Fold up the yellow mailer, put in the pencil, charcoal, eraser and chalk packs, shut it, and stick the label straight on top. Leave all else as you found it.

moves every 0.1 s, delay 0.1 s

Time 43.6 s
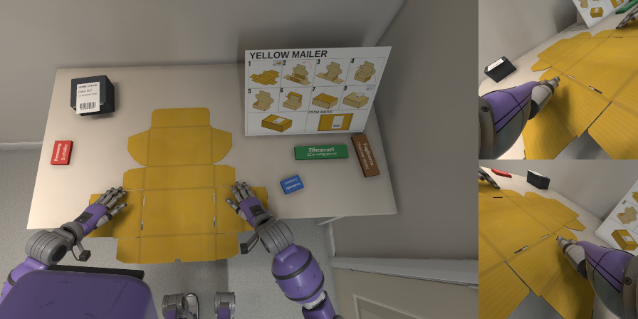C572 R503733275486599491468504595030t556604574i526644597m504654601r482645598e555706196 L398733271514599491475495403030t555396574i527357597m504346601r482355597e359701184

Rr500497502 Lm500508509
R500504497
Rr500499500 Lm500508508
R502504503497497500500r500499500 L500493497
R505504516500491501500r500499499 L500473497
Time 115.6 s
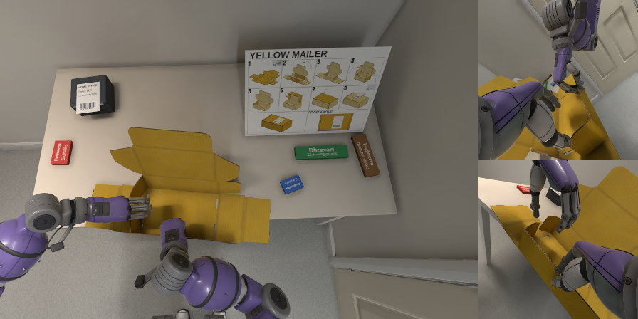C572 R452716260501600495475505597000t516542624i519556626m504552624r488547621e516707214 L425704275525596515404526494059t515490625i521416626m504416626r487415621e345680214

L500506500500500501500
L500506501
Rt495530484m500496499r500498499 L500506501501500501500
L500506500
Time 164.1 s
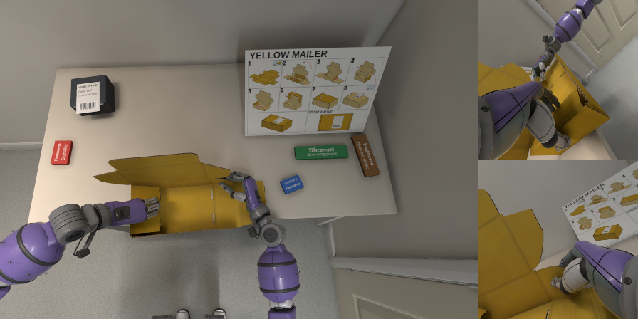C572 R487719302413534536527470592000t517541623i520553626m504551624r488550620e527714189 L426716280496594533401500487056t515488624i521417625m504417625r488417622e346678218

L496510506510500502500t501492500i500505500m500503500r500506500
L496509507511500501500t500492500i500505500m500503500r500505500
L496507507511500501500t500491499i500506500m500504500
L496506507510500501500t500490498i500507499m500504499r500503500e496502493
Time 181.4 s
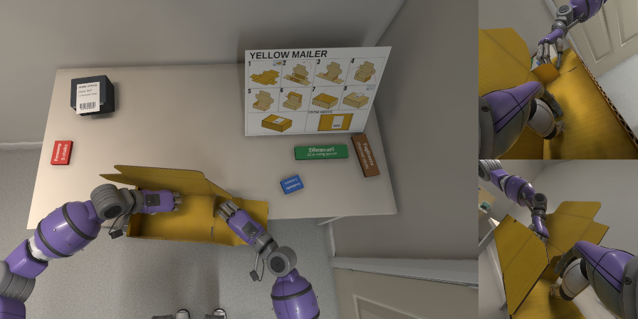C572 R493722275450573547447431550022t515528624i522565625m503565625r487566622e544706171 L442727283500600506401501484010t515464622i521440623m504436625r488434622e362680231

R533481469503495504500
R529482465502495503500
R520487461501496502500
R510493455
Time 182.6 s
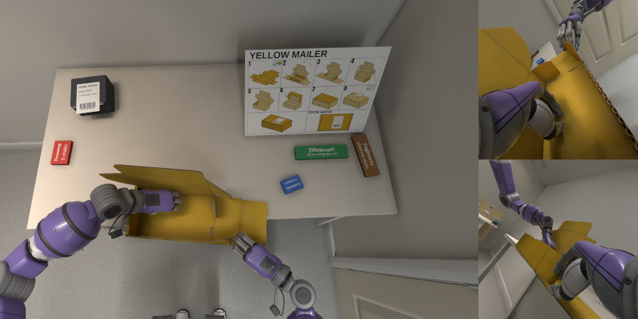C572 R496724257443568546447427543021t515528624i522565625m503563625r487566622e540707154 L442727283499600506401500484010t515464622i521441623m504437625r488434622e362680231

R479501522499495498500m501504501
R489501510499497498500m502503501
R498500503
hold
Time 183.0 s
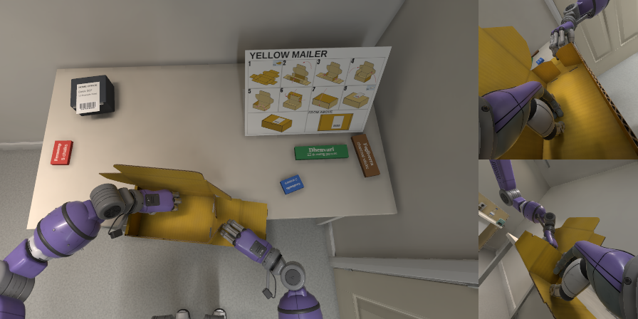C572 R491724262443570543443428541022t515528624i522565625m505566625r487566622e541708162 L442727283499600506401500484011t515465622i521441623m504437624r488434622e362680231

hold
hold
Rm499501500
R499501502
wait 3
R490501506498493498500
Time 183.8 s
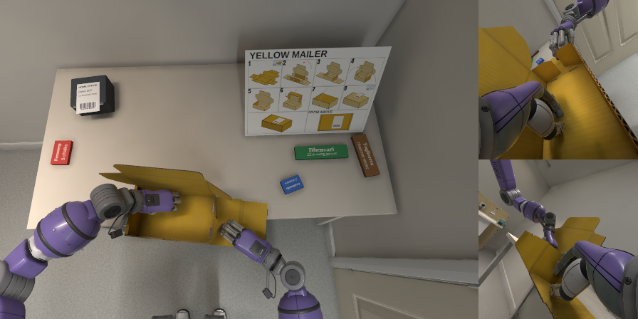C572 R490724262443570543443428541022t515528624i522565625m504566625r487566622e541708162 L442727283499600506401500484011t515465622i521441623m504437624r488434622e362680231

R481500509497486497500
R481499510498483496500
R484500509498482497500
R483500508499482498500
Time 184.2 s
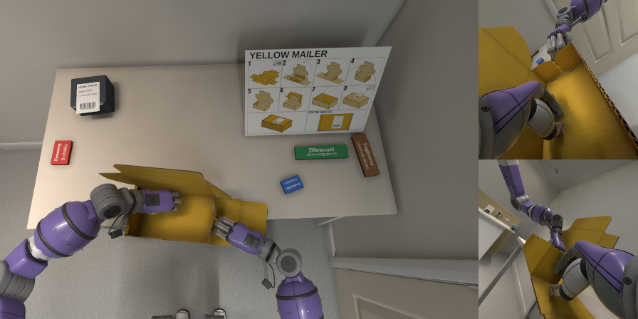C572 R484724265439573529433432531022t515528624i521564625m504566625r487566622e543707177 L442727283499600506401500484011t515465622i521441623m504437624r488434622e362680231

R479500508500482499500i499501500m500499500
R474500504500482499500i499502501
R473500499499484499500
R483501498499490500500i500503501r500500499
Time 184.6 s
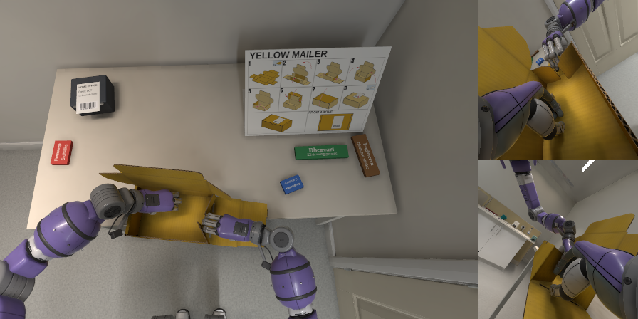C572 R474724266434574511426433512021t515528624i520564625m504566625r487566622e539707191 L442727283499600506401500484010t515465622i521441623m504437624r488434622e362680231

R494501500500496500500
hold
R502500502500502500500i501501500
R512501503500508500500
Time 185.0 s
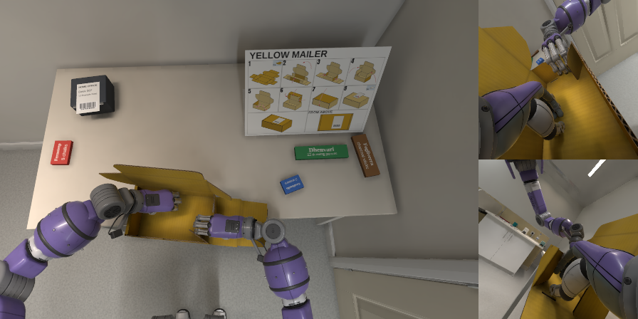C572 R471724265434575507426433508022t515528624i520566626m504565625r487566621e538707193 L442727283499600506401500484010t515465622i521441623m504437624r488434622e362680231

R523501504500514500500e514497476
R527501500500518500500
R525501496500519501500
R522501494501518502500
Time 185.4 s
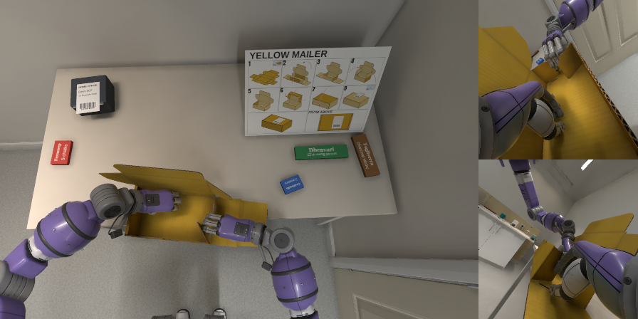C572 R480724266437574521429433523022t515528624i521566626m504565625r487566621e544706180 L442727283499600506401500484011t515465622i521441623m504437624r488434622e362680231

R520502493501518502500t500497500i500502500m500503500r500503501
R516502489502516499500t500491500i500508500m500509500r500509501
R513501485504514495500
R510500482505512491500t500491501
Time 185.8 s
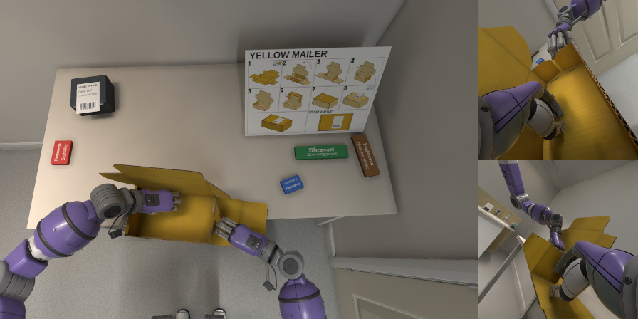C572 R489724262444574538437432538030t515526624i521571626m504571625r487571622e545705163 L442727283499600506401500484010t515465622i521441623m504437624r488434622e362680231

R507501479506510487500t500492501
R506501477506509485500t500492501
R506502477506509485500t501492501
R506502479506509485500
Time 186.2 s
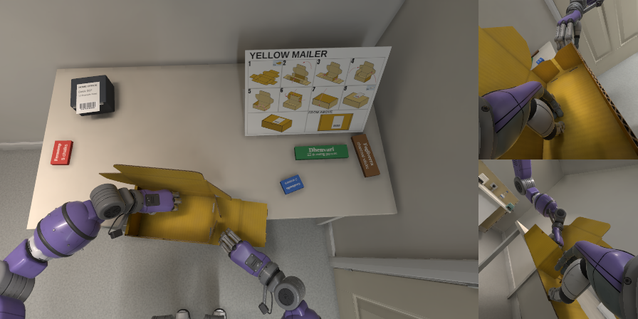C572 R493724253466578552431442543040t515519624i521574626m504574625r487575622e547698147 L442727283499600506401500484010t515465622i521441623m504437624r488434622e362680231

R506502482506508486500t500498500i500502500m500502500r500502499
R508504484507505486500t500495500i500508500m500508500r500508499e496487473
R510506485509501485500t500493500i500510500m500510500r500510500e500483477
R511508487510499485500
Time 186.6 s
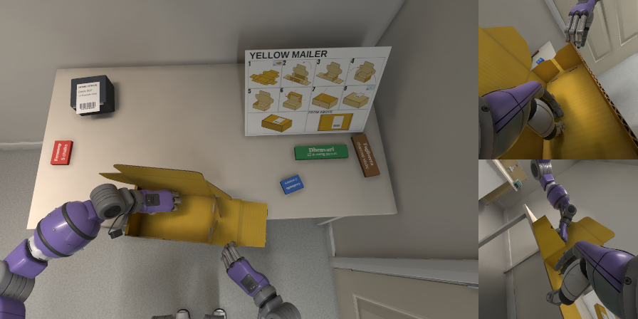C572 R497725245488577562424452544050t515514625i521579626m504579625r487579621e546692136 L442727283499600506401500484011t515464622i521441623m504437625r488434622e362680231

R512509488511499485500m500503500
R513510489511498485500
R513511490510498485500
R514511490510499485500
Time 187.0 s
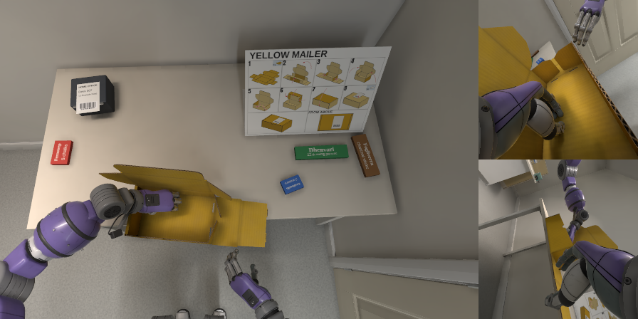C572 R503728240503567574413465535060t515509625i521585626m504584625r487585622e552682132 L442727283499600506401500484011t515465622i521441623m504437625r488434622e362680231

R514511490510499486500e527469513
R514512490510498485500e523474514
R512510491510498486500
R508506495506499491500
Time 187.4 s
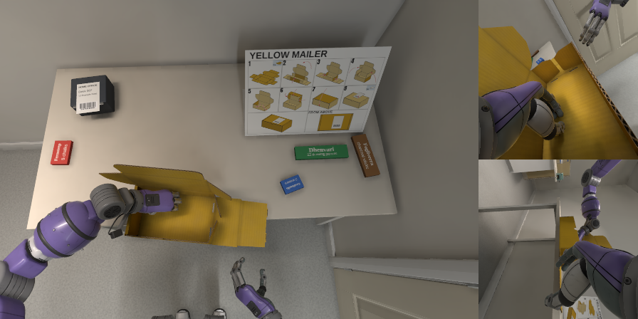C572 R509732236514553584406479529060t515509625i521585626m504584625r487585622e561671137 L442727283499600506401500484011t515465622i521441623m504437624r488434622e362680231

hold
hold
hold
R504508506506499496500
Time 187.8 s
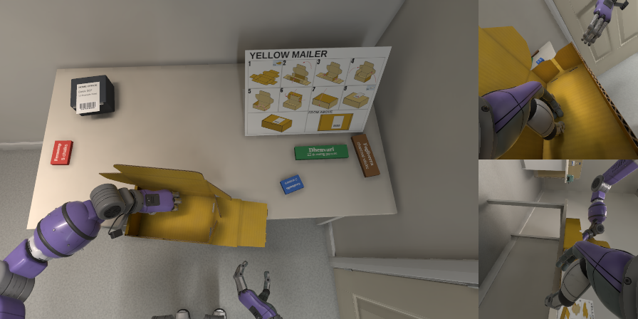C572 R510733235516549585405483528060t515509625i521585626m504584625r487585622e561670136 L442727283499600506401500484011t515465622i521441623m504437624r488434622e362680231

R508516510512498491500
R511519512515497489500
R511518511515497489500
R510518512515497489500
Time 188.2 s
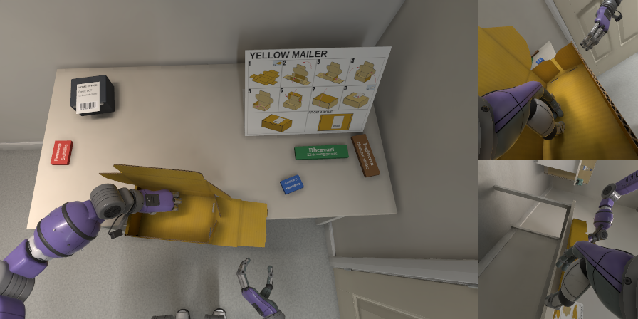C572 R515739239519528594403492522060t515509625i521585626m504584625r487585622e562676144 L442727283499600506401500484011t515465622i521441623m504437624r488434622e362680231

R509517515514498490500
R508513528509498493500
R507507540503499496500
R509502546501498499500
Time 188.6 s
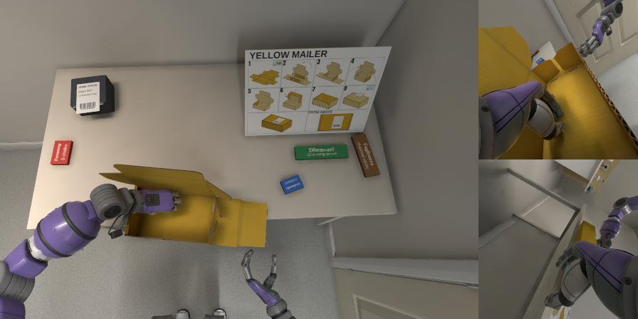C572 R518743250518512598402500518060t515509625i521585626m504584625r487585622e560685151 L442727283499600506401500484011t515465622i521441623m504437624r488434622e362680231

R510496542500497501500
R511480527500497507500e514487525
R508466509500498513500e518474511
R500460502499499516500e515473504
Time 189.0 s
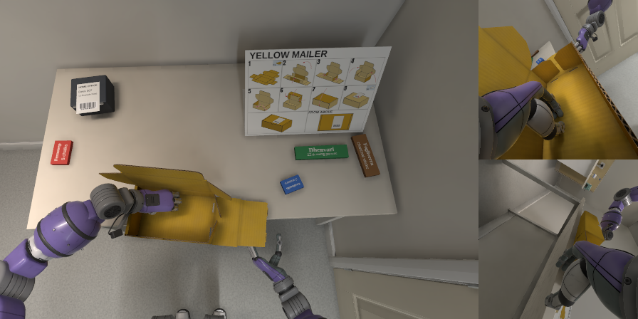C572 R522735262513513598402490515060t515509625i521585626m504584625r487585622e565681161 L442727283499600506401500484011t515465622i521441623m504437624r488434622e362680231

R491461502498499517500e511478502
R486463502496499518500e509481503
R483467502494498517500
R481473503492496516500
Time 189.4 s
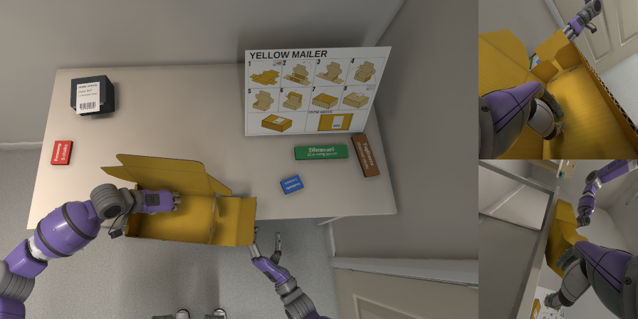C572 R517720262507521597407467514060t515509625i521585626m504583625r487585622e569672162 L442727283499600506401500484011t515465622i521441623m504437624r488434622e362680231

R478478503491494515500
R477481503490494514500m500502500
R477483503489493514500
R480488503489492513500
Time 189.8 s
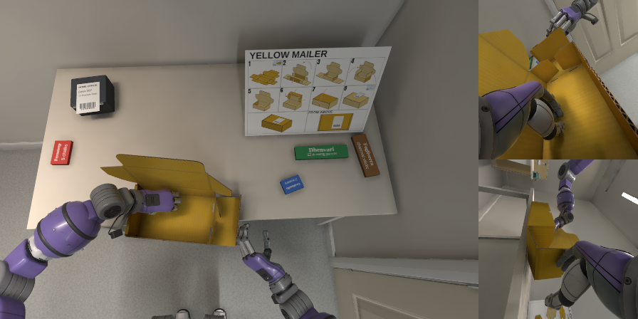C572 R507712263492535593415449512060t515509625i521583626m504584625r487585622e572666167 L442727283499600506401500484011t515465622i521441623m504437624r488434622e362680231

R481491503489491512500
R482493503489491512500
R482495504489490512500
R480498506489489510500
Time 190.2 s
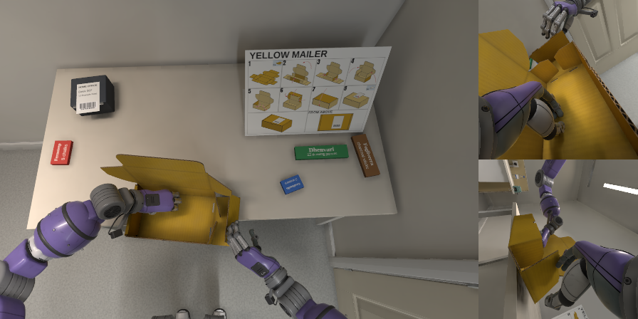C572 R499709263473546585424436511060t515509625i521583626m504585625r487585622e573664173 L442727283499600506401500484011t515465622i521441623m504437624r488434622e362680231

R476500508488487508500i500503499
R474501511488486506500
R474501512488486505500i500500499
R478499512488486504500t501502500i500499501
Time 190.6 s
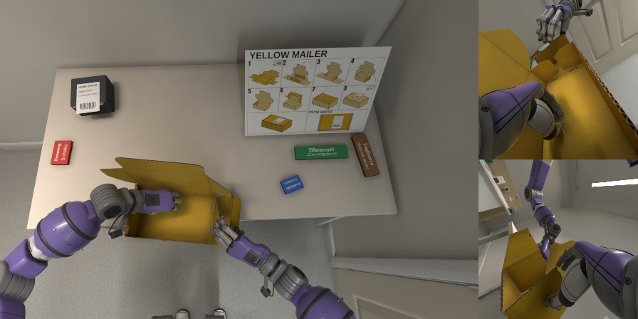C572 R487709266453556569428431507063t514507625i521585625m504585625r487585622e571668182 L442727283499600506401500484011t515465622i521441623m504437624r488434622e362680231

R483495511487486503500i500499501
R487493509487486502500
R488492509486486501500t502503500
R487493509486487499500
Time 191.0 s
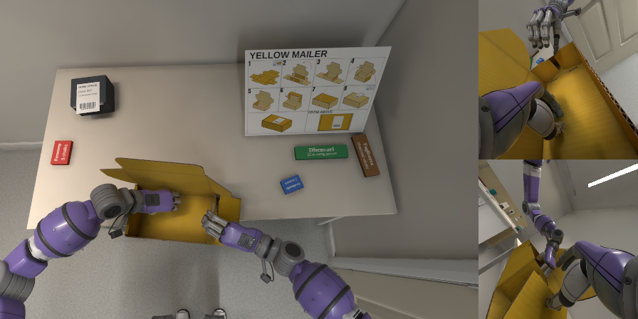C572 R481707269440565547429430506061t514508625i521584626m504585625r487585622e569665194 L442727283499600506401500484011t515465622i521441623m504437624r488434622e362680231

R487495509486488497500
R487497508486489495500
R488498507487490493500
R490500505491494488500
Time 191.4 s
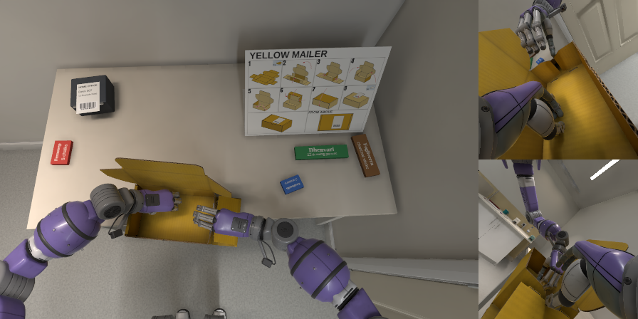C572 R476706271439576523423436506060t515509625i521584626m504585625r487585622e566662206 L442727283499600506401500484011t515465622i521441623m504437624r488434622e362680231

R491502503495498484500t501502500
R493503502498500482500t501500500
R494503502498500481500t500499500
R494503502498501481500
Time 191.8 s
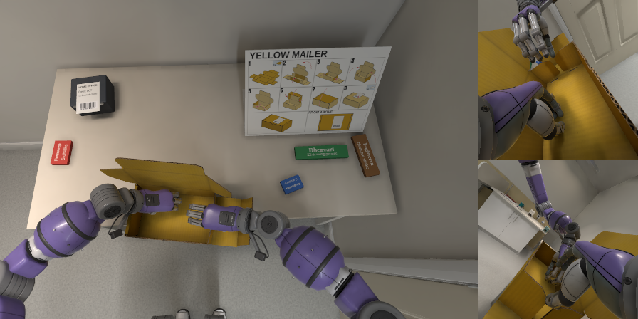C572 R473707271460590517409458508059t515510625i521584626m504585625r487585622e563652214 L442727283499600506401500484011t515465622i521441623m504437624r488434622e362680231

R494504502498501482500e488467521
R497503502499500489500e491476514
hold
hold
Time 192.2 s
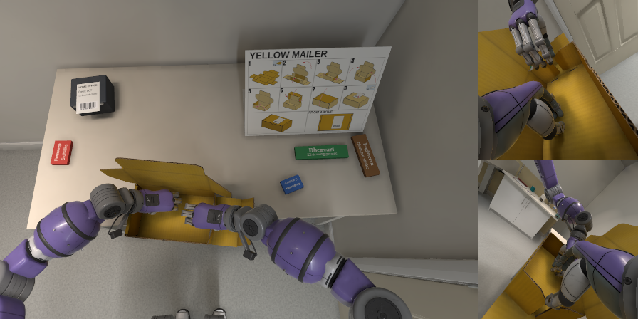C572 R472708272476596516404474509060t515510625i521584626m504585625r487585622e560643220 L442727283499600506401500484011t515465622i521441623m504437624r488434622e362680231

hold
hold
Re501506498
Re503512496
R500501501e503516495
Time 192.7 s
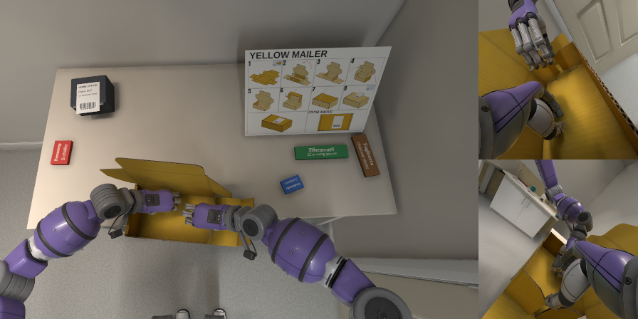C572 R472708272476596516404474508060t515509625i521584626m504585625r487585622e560645219 L442727283499600506401500484011t515465622i521441623m504437624r488434622e362680231

Re503516495
Re502514496
R500500501t500501500i500499500m500499500r500499500e502516495
R505489498500502502500t500504500e507508488
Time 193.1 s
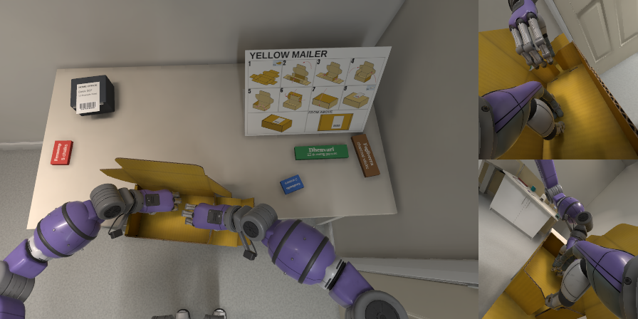C572 R472708271476596516404474508060t515509625i521584626m504585625r487585622e561652217 L442727283499600506401500484011t515465622i521441623m504437624r488434622e362680231

R511477495499504504500t500510499i500495499m500497499
R514479494499508508500t499500500i500499500m500499500
R514490495498511511500t500497500i500501500
R514498495497512513500
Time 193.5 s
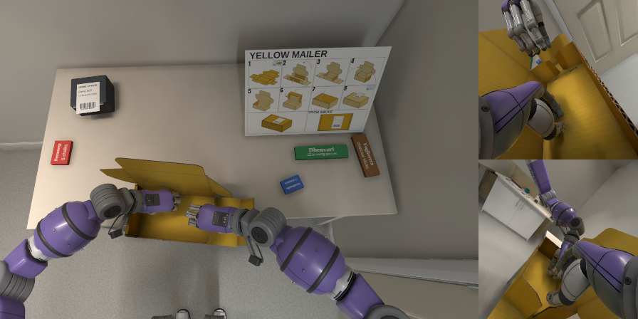C572 R477701269469594518407467517053t515514624i521582625m504583625r487584622e567651207 L442727283499600506401500484011t515465622i521441623m504437624r488434622e362680231

R514500497498513513500
R514501497498513513500
R514500496498513514500
R514500496498513513500
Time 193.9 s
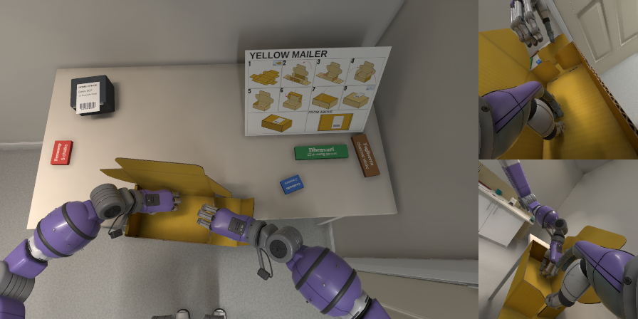C572 R482700267455587522421450535058t515511624i521583626m504583625r487584622e572653195 L442727283499600506401500484011t515465622i521441623m504437624r488434622e362680231

R513501496498513513500
R512502497498513513500
R510502498498512512500
R508502500496512510500
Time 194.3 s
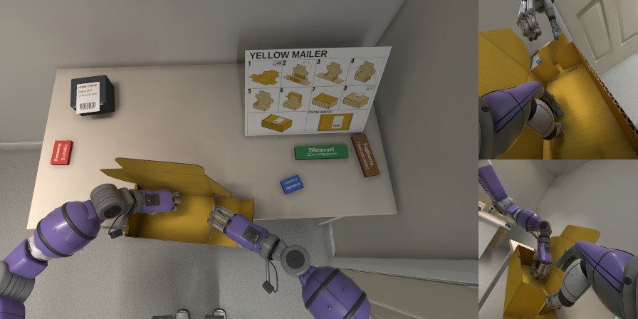C572 R487699265444578530440438550058t515511624i521583626m504583625r487584622e574655186 L442727283499600506401500484011t515465622i521441623m504437624r488434622e362680231

R507503501494513508500
R505504501492513504500
R503504501489513500500
R501503502487513498500
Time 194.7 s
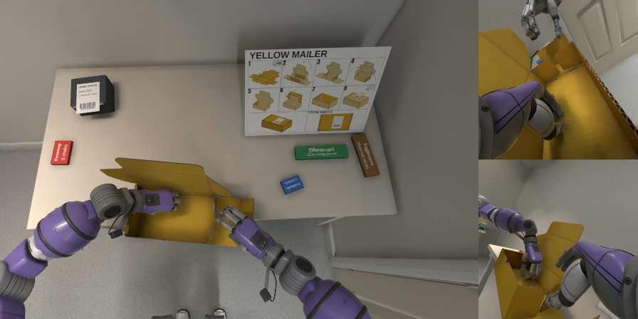C572 R490700265444576533456439566058t515511624i521583626m504583625r487584622e574656181 L442727283499600506401500484011t515465622i521441623m504437624r488434622e362680231

R500504502486513498500e498516493
R500503504487513498500e496521496
R501503504487513498500
R500504504486513497500
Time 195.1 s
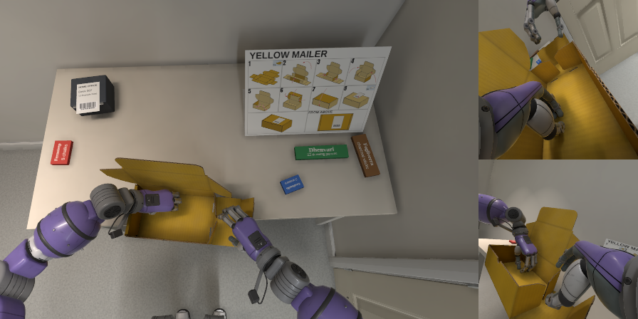C572 R491702265452583527469455584058t515511624i521583626m504583625r487584622e573663179 L442727283499600506401500484011t515465622i521441623m504437624r488434622e362680231

R500504505487513497500
R499504505487513498500
R500505504487512498500
R499505504486512497500
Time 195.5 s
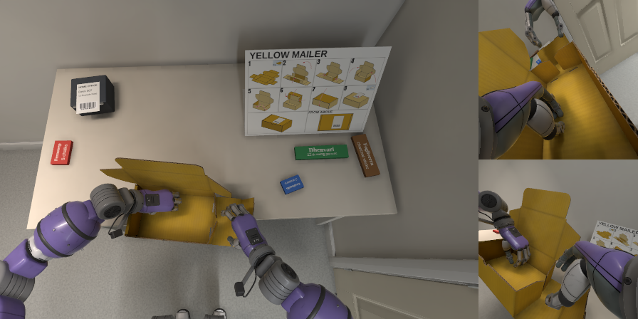C572 R491704266459589518486474595058t515511624i521583626m504583625r487584622e569673183 L442727283499600506401500484011t515465622i521441623m504437624r488434622e362680231

R499504504486513497500
R499504504487513497500
R500505505487512497500
R500504504490509498500
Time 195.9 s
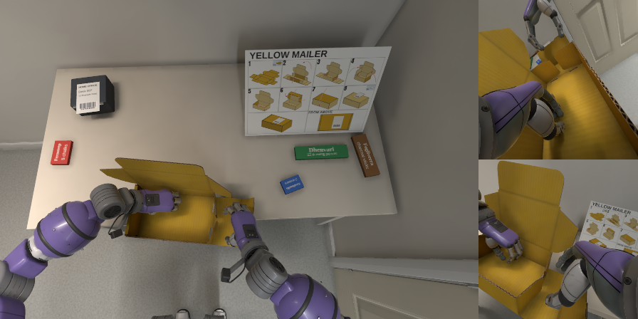C572 R491705267464593507503494600058t515511624i521583626m504583625r487584622e563681193 L442727283499600506401500484011t515465622i521441623m504437624r488434622e362680231

R500502502
hold
hold
R496519507
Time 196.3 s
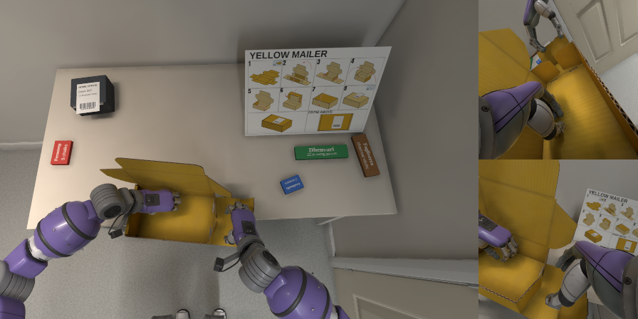C572 R491706267466594503509500600058t515511624i521583626m504583625r487584622e562682195 L442727283499600506401500484011t515465622i521441623m504437624r488434622e362680231

R492535512
R486535513500501500500
R482528511
R476517508
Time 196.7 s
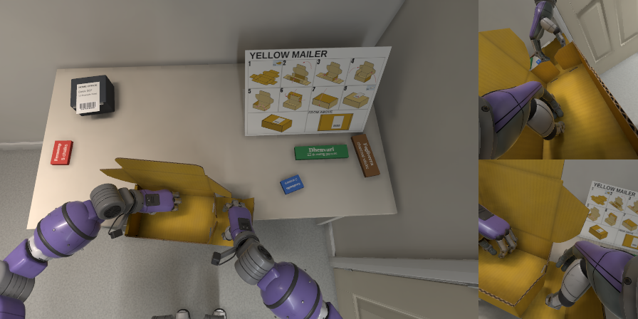C572 R487718271466594503510500600058t515511624i521583626m504583625r487584622e555691196 L442727283499600506401500484011t515465622i521441623m504437624r488434622e362680231

R472508506
R471503505
R473502504
R477502503
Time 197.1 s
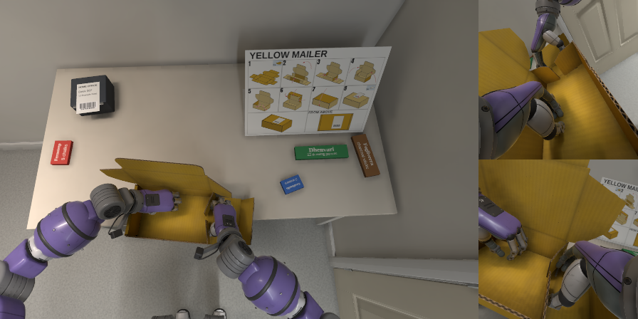C572 R476721273466594503510500600058t514510624i521583625m504583625r487584622e545698202 L442727283499600506401500484011t515465622i521441623m504437624r488434622e362680231

R481502502
R489501502
hold
hold
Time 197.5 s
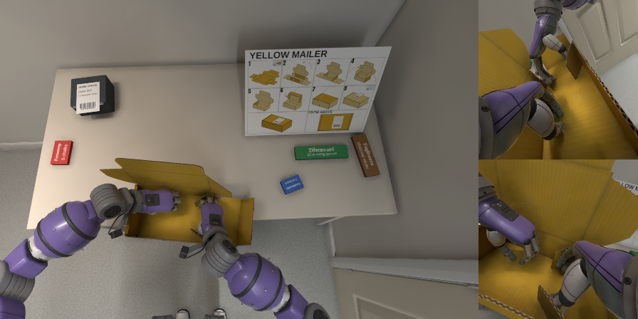C572 R469722274466594503510500599058t514511624i521583626m504583625r487584622e541700204 L442727283499600506401500484011t515465622i521441623m504437624r488434622e362680231

hold
Rt502499500e498503498
Re489512493
Re480520488
